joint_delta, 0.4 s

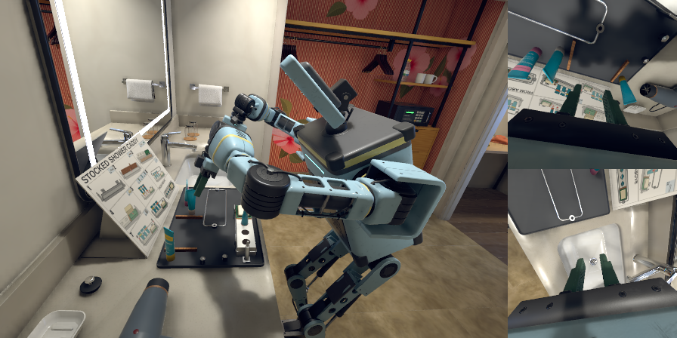R joints 125 75 -74 125 -92 93 -38, 457 -353 210, 40 1 -92, 92 -5 40, 28. L joints 122 7 -84 86 -110 101 81, 561 -2 162, 39 15 -91, -11 99 11, 40. Torso joints 405. Base. Camera 509 704 567, -17 -90 -41, -99 15 8

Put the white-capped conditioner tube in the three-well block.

R497508501499489500489500 L487330492270459477617500 B500500500
